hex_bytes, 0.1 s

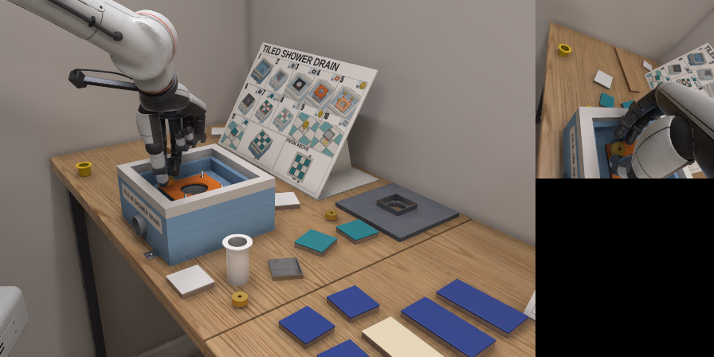R -191 384 889, 1 100 0, 4 0 100, 27, tips 21 42 177, 34 90 178, 9 90 178, -14 57 94, -31 56 84. Base. Camera 492, 0 41 91, 100 -1 0

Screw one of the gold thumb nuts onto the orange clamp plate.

7FB7FE7FA7F77FD612CDB800800800800800800800800800800800800800800800800800800
